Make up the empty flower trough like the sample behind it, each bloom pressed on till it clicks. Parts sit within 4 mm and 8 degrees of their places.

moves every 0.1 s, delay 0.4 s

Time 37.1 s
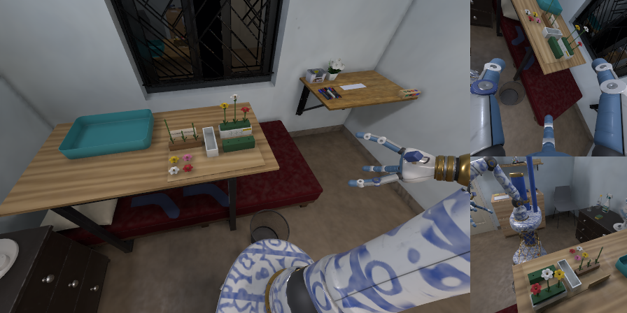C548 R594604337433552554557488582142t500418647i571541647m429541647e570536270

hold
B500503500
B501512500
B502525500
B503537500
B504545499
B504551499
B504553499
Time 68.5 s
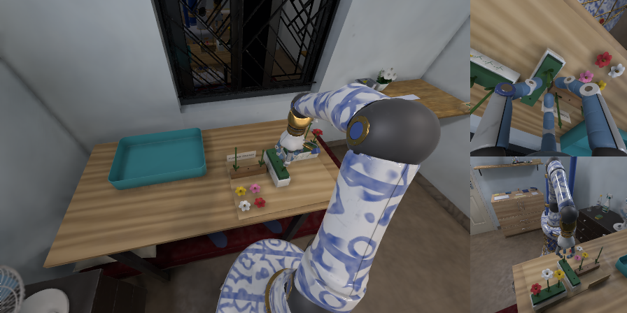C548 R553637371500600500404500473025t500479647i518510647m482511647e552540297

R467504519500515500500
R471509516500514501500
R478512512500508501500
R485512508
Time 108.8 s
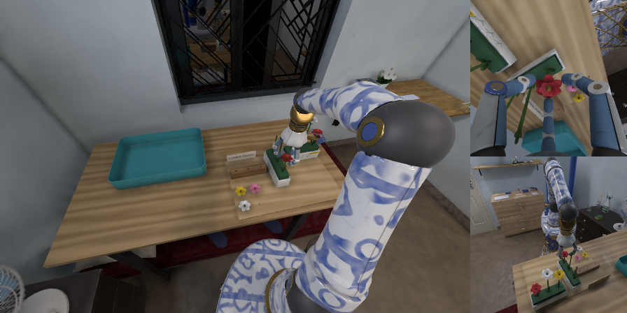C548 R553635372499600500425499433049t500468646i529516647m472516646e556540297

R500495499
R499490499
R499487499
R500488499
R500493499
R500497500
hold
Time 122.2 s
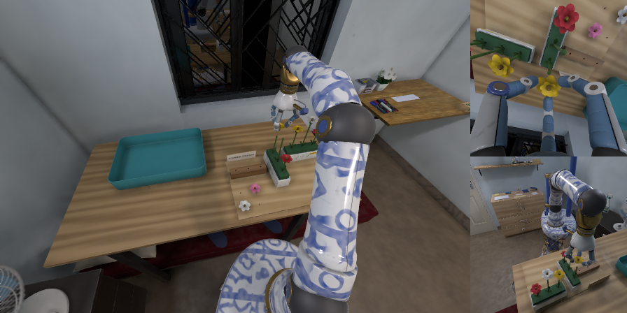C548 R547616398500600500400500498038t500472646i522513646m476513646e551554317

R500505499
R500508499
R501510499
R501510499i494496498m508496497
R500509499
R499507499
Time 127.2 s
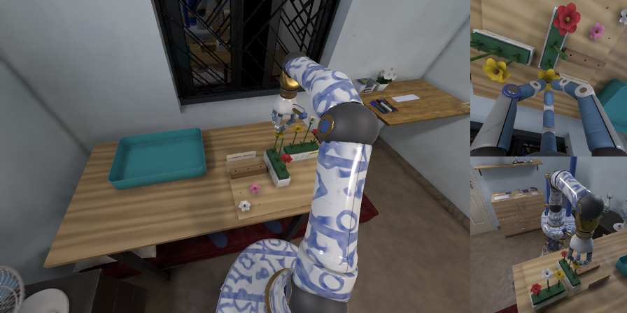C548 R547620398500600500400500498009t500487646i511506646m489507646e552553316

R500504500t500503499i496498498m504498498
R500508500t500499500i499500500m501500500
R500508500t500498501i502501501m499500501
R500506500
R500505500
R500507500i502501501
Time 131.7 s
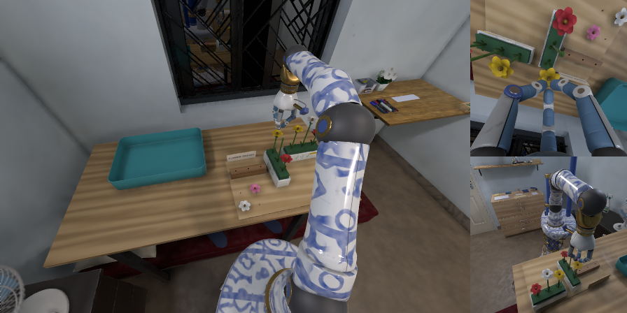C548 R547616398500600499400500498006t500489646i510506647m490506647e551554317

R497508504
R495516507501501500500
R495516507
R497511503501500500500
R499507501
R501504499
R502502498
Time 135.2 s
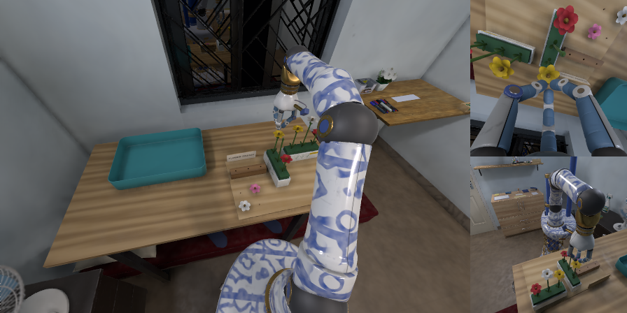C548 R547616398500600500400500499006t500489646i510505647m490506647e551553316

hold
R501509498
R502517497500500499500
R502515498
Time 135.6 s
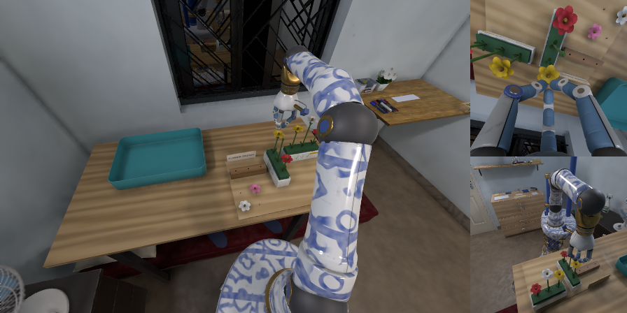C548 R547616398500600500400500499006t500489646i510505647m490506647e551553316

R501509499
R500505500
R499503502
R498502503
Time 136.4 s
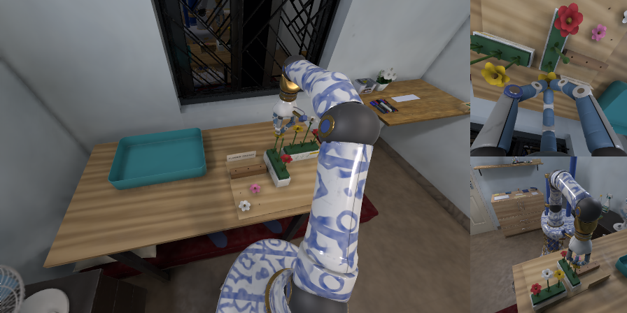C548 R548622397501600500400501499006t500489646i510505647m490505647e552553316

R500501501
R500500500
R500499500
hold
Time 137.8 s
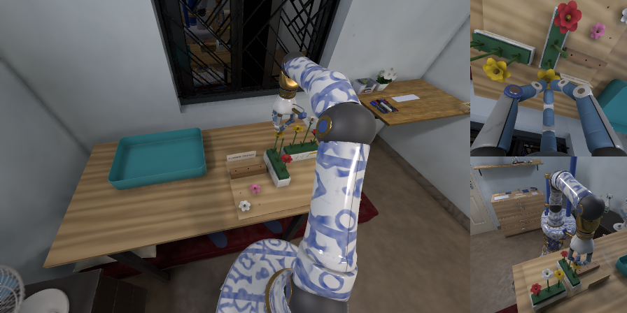C548 R547620398501600500400501499006t500489646i509506646m490506647e551553317

hold
hold
hold
hold
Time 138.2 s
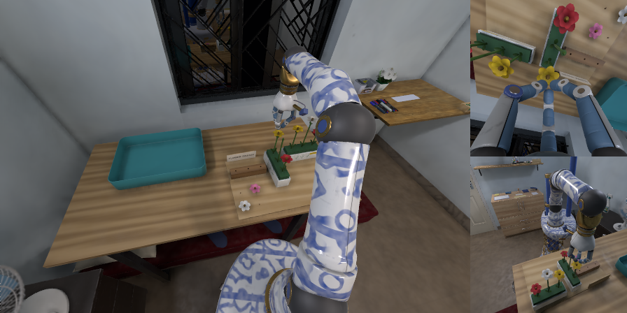C548 R547616398501600500400501499006t500489646i509506646m490506647e551553317

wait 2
R500491498t500494500i505503500m495503500
R498483496t500488500i510506500m490506500
R494483491501503500500t500484500i514508500m486508500
R491489484500506500500t500483500i516509500m484509500
R488500478500511500500t500487500i513507500m488507500
R486511475500516500500i508504500
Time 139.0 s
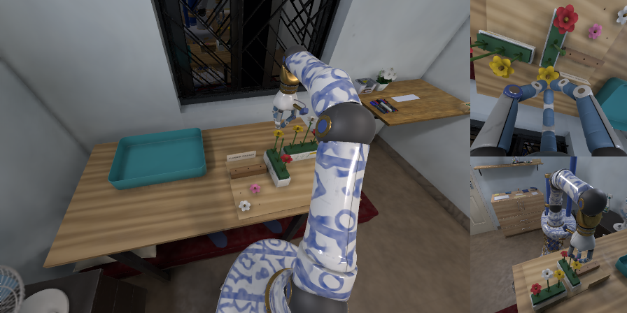C548 R547615398501600500400501499008t500488646i510506646m489506646e551553316

R483521471500518501500
R481527468500518501500
R481529467500518500500
R481530467499519500500
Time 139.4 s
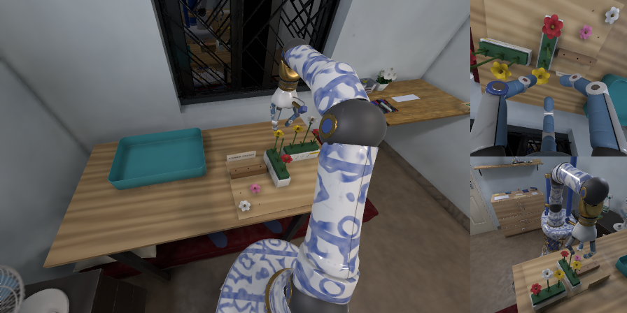C548 R544611392501600500400501508047t500468646i527516646m473515646e549547310

R481531467499518500500
R480531467500518501500
R480530466500518501500
R481530466500518500500
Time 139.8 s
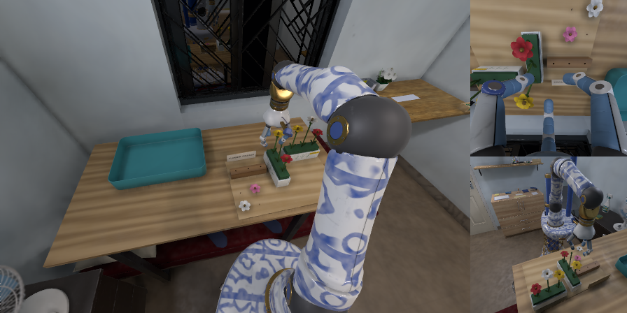C548 R536622379501600501406500534054t500465646i530517646m470517646e545540299

R481530467499518500500
R481531467499518500500
R481531466500518500500
R480530466500518501500
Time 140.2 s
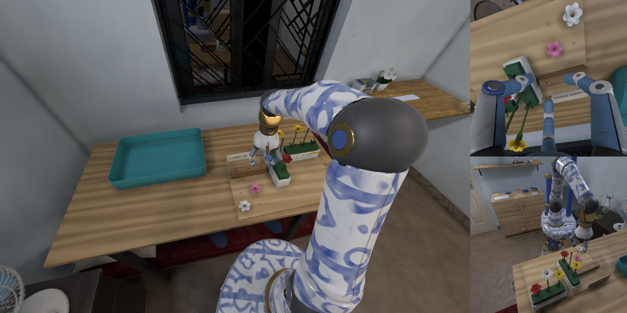C548 R527635365500600501419500558054t500465646i530517646m470517646e542536292

R481529468500518501500
R483528470500517500500
R487521477500512500500
R492513485499507501500
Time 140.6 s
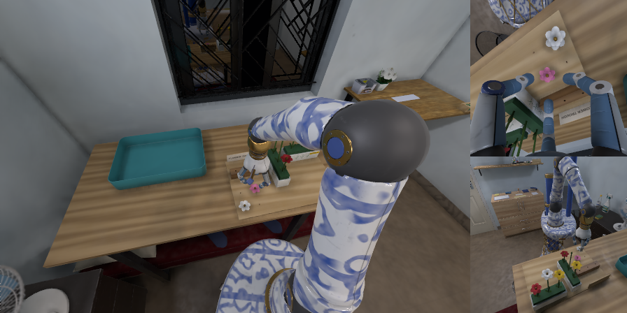C548 R519648350501600501437500577054t500465646i530517646m470517646e538535289

R496506493499504501500
hold
R500499500500500500500
hold
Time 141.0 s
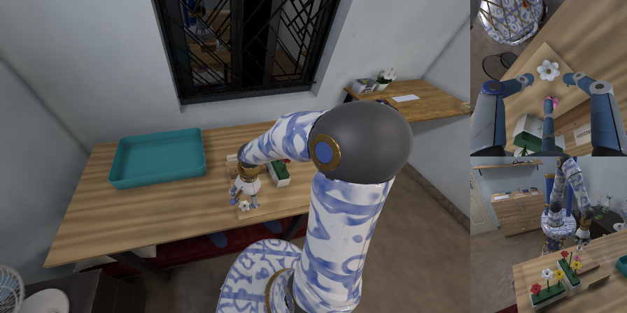C548 R511659338501600501456499590054t500465646i530517646m470517646e534535289

hold
R500500500
hold
hold
R500504500
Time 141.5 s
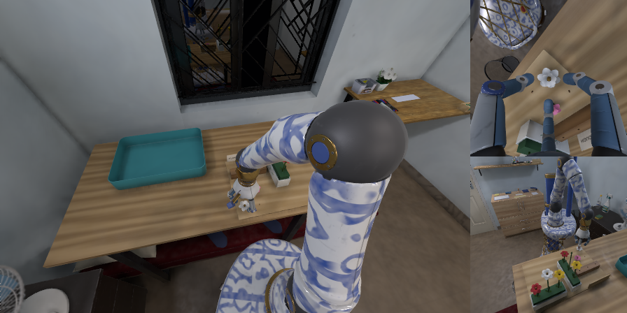C548 R510661336500600500459500591054t500465646i530517646m470517646e533535289

R500510501
R501515502
R501517501
R500514500
R500510500
hold
R500501500
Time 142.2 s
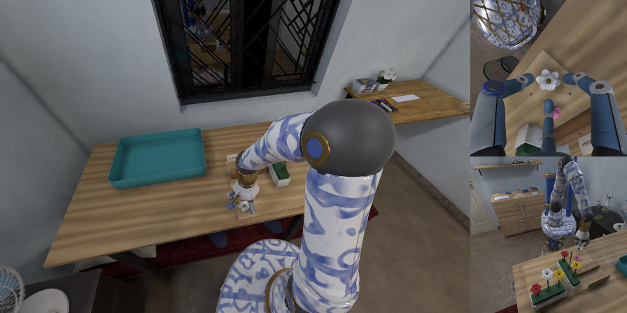C548 R510665337500600500459500591054t500465646i530517646m470517646e533537293

R500500500500501501500
Rt500504500i496498500m504498500
R500500500500500500500
Rt500504500i496498500m504498500
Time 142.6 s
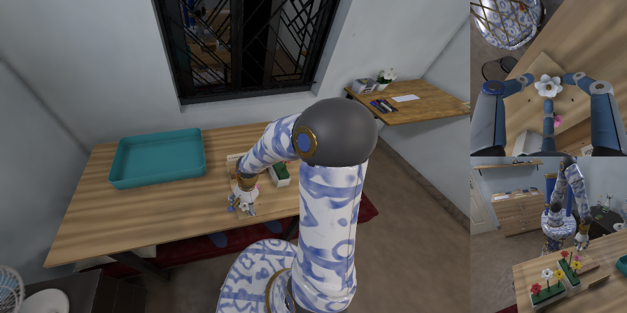C548 R510669337500600500459500591054t500465646i530517646m470517646e532539296

Ri499499500m501500500
Rt500503499i496498499m504497499
Rt500501500i498499500m501499500
Rt500501500m502498500
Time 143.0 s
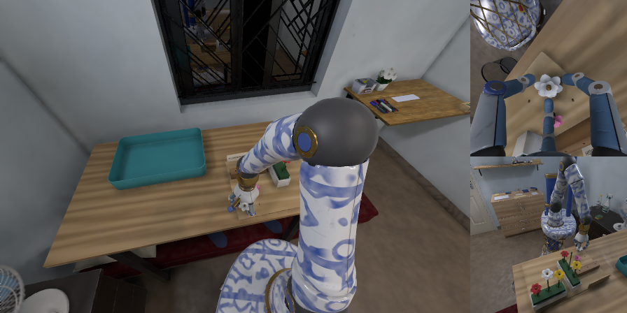C548 R510669337500600500460500591048t500468646i528516646m472516646e532539296

Rt500505499i494497498m506497498
Rt500508498i491495497m510495497
hold
Rt500506498i492495497
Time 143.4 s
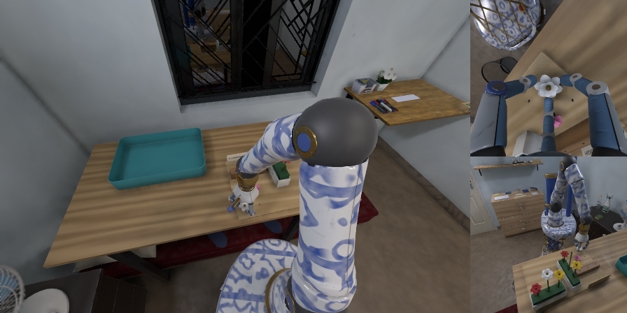C548 R510669337500600500459500591043t500470646i526515646m474515646e532539296

hold
Rm507496497
hold
hold
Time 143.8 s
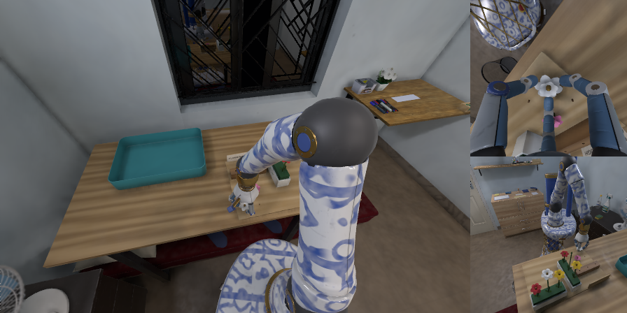C548 R510669337500600500459500591040t500471646i525514646m476514646e532539296

R501491500
R503482502
R509472510500503500500
R515466519500506500500
R519464524500507500500
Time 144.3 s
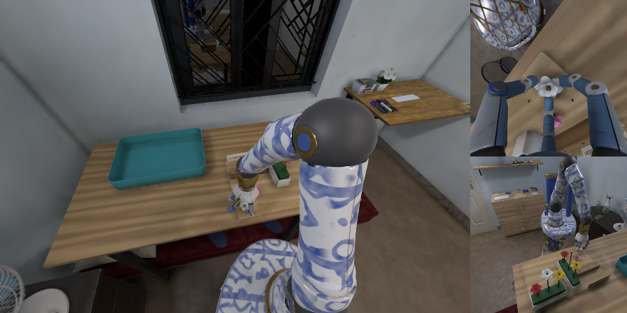C548 R510669337500600500459500591039t500472646i524514646m477514646e532539296

R521464526500508500500
R523463528500509500500
R524463529500509500500
R525463530500510500500
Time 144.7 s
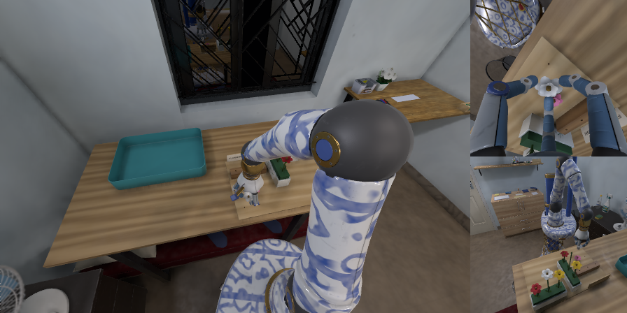C548 R515657342500600501465499594039t500472646i524514646m477513646e535535290

R525463530500509500500
R525463530500509500500
R524463530500509499500
R524463530500509499500
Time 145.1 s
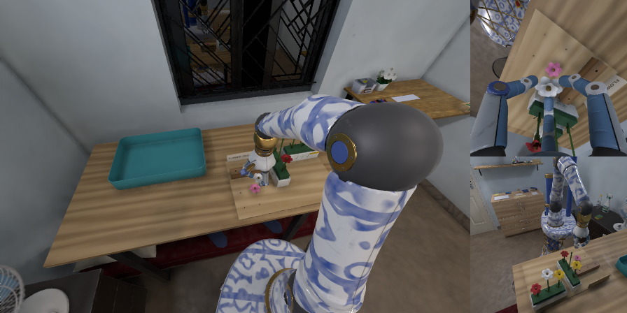C548 R525641354499600500477499597039t500472646i524514646m477513645e538534286

R524463530500509500500t500506498i494495498
R524465529500509500500
R523467528500509499500
R520472525500509499500
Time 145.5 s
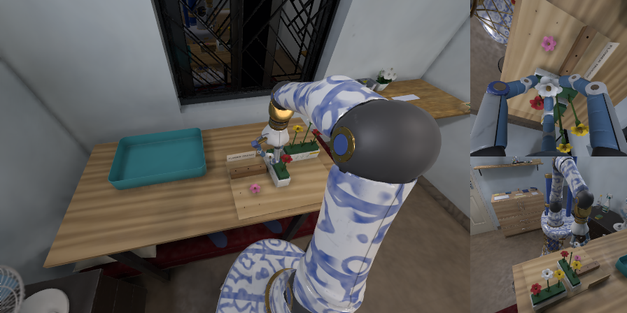C548 R536625367500600500490500600038t500472646i524514646m477513645e541535289

R517479521500508500500
R513489516500505500500
R509498512
R505502507
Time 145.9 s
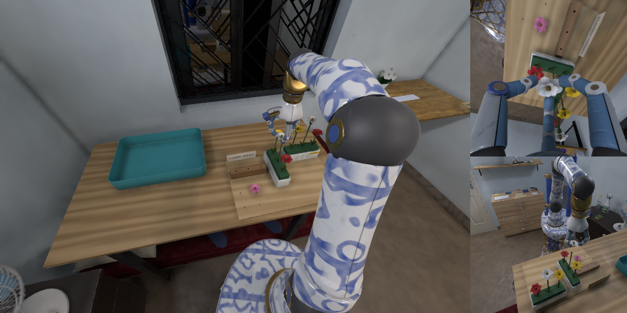C548 R546610378500600500504500600038t500472646i524514646m477513645e543538296

hold
R500500500
hold
Ri493494497m505496498
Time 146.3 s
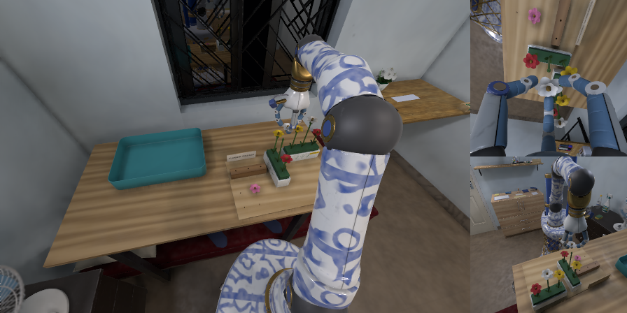C548 R551606384500600500510500600038t500472646i524513646m477513645e545542303

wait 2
R499502499
R498504499
R497506498
R496507498
R496508497i492497497
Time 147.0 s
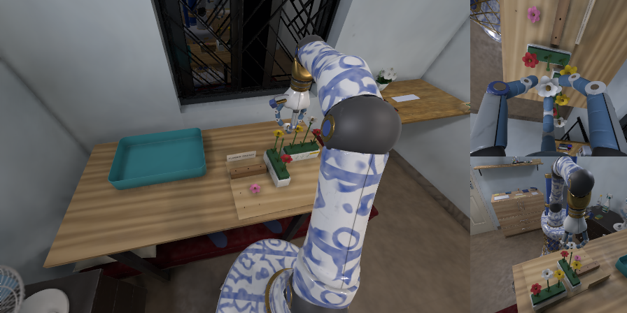C548 R551606385500600500510500600039t500472646i524513646m477513645e545542303

R496509498
R497508498
R498507499
R499505499
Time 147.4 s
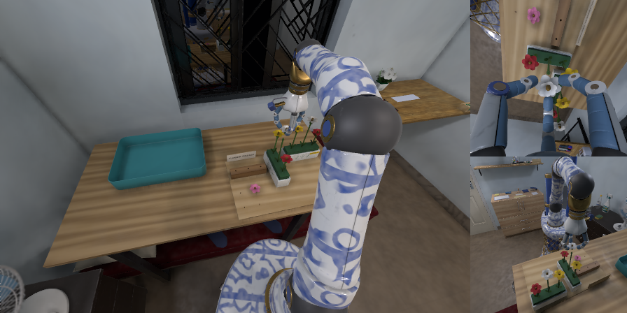C548 R550609384500600500510500600039t500472646i525512646m476513646e545542303

R500504500
R501504501
R502504501
R502503500
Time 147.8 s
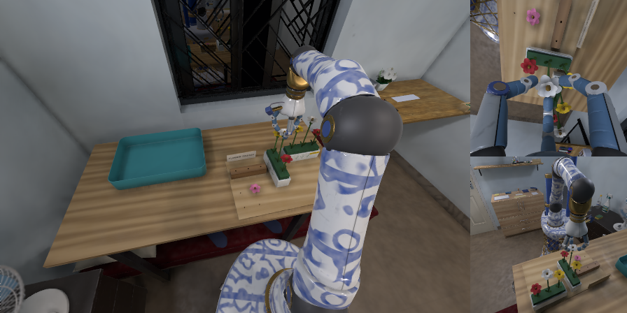C548 R548612383500600500510500600040t500472646i524514646m475513646e544541302

R501503500m508497498
hold
hold
hold
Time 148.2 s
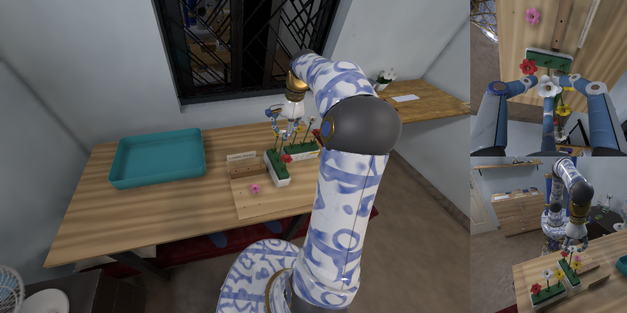C548 R549614384500600500510500600040t500471646i524514646m475514646e545542302

R502501500t500506498i494495498m507496498
R503502501t500504499i496496499m505497499
Rt500501500i498499500m502499500
Rt500499500i500501500m499500500
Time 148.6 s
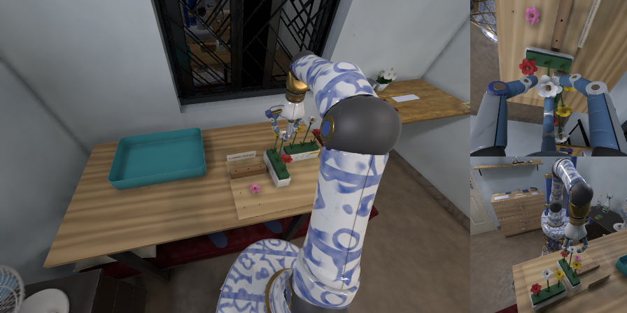C548 R549615384500600500510500600041t500471646i525514646m475514646e545542303

R500500500t500499500i501501500m499501500
Rt500498500m498501500
Rt500498500i502501500m498501500
hold
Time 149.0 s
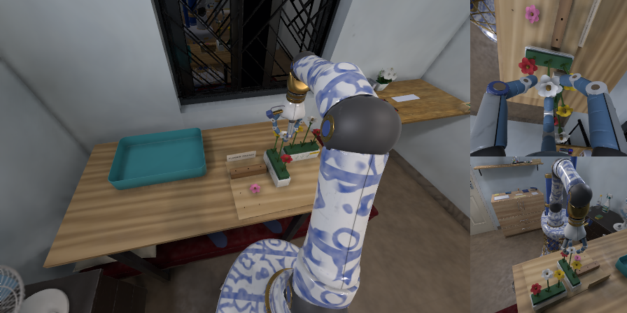C548 R550616384500600500510500600042t500471646i525515646m475515647e545542303

Rt500499500i502501500m498501500
Rt500499500
Rt500499500i501501500
Rt500499500
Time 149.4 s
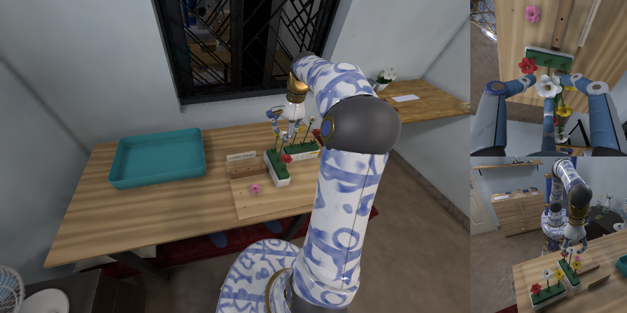C548 R550616384500600500510500600047t500468646i527516646m473516647e545542303

Rt500499500i501500500m499500500
Ri501500500
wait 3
R500495500
R500489500
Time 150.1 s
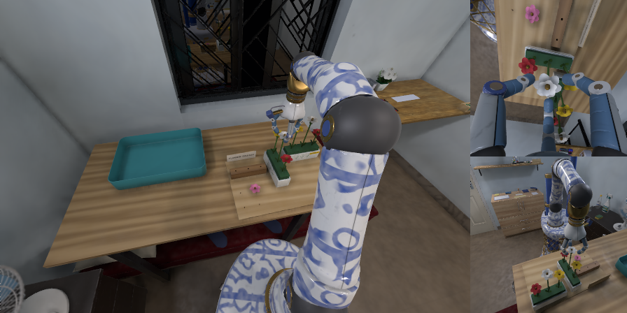C548 R550616384500600500510500600051t500466647i529517647m471517647e545542303

R500486499
R500486500
R500491500
hold
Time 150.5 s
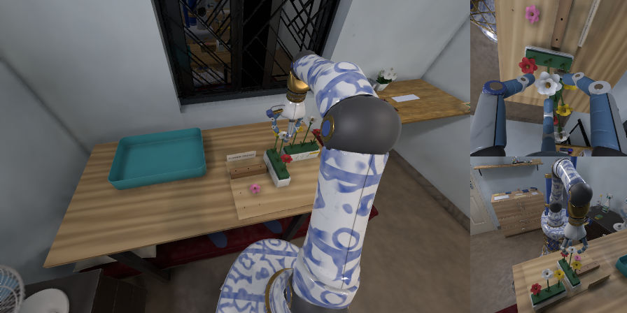C548 R550614384500600500510500600051t500466647i529517647m471517647e545542303

hold
Rt500503500i498499500m503499500
Rt500508500i493496500m508496500
Rt500512500i490494500m511494500
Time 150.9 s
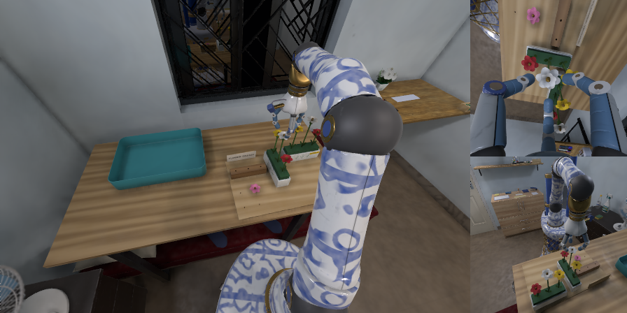C548 R550610384500600500510500600051t500466647i529517647m471517647e545542302

Rt500512500i490494500m511494500
Rt500512500i489494500m511493500
Rt500511500i489494500m510494500
Rt500503499i496498498m505497498
Rt500506497i492495495m509495495
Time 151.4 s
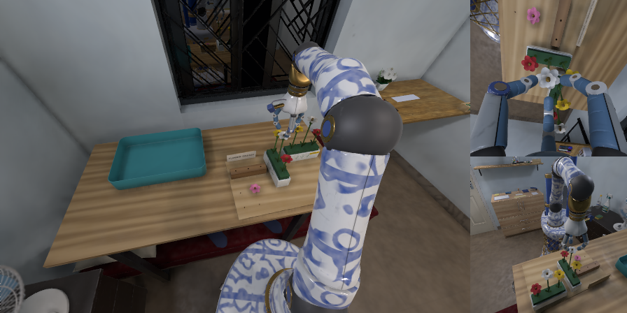C548 R550610384500600500510500600037t500474647i524514647m477513647e545542302

Rt500501500i499499500m501500500
Rt500503500i497498500m503498500
Rt500504499i495497498m505497498
Rt500507497i491495495m509494495
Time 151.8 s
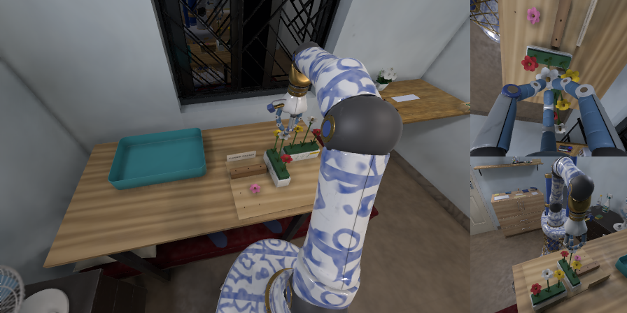C548 R550610384500600500510500600011t500487646i512507647m488507647e545542302

R500501500t500498501i502501501m498501501
R500505500t500499500i500501501m501500500
R500508500t500498502i503502503m497502502
R500507500t500501500i500501500m501500500
